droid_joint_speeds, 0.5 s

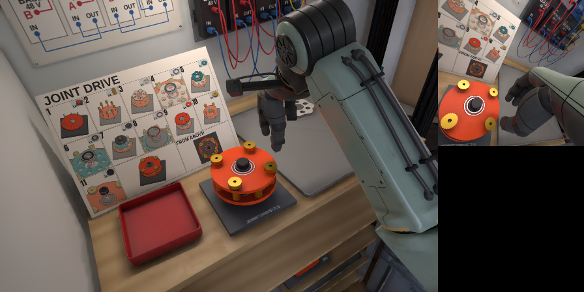R joints -4 0 133 -18 -99 21, 515 -14 165, 0 0 -100, 90 -43 0, 34, tips 20 29 148, 30 82 150, 8 83 150, -14 49 79. Torso joints 681. Base. Camera 155 265 504, 72 -31 -62, -48 -87 -11

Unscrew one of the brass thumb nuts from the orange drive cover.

[-0.33, 0.03, -0.11, -0.50, -0.26, 0.73, 0.70, 0.000, 0.000, 0.000, 0.000, 0.000, 0.000, 0.000, 0.000, 0.000, 0.000, 0.000, 0.000, 0.000, 0.000, 0.000, 0.000]
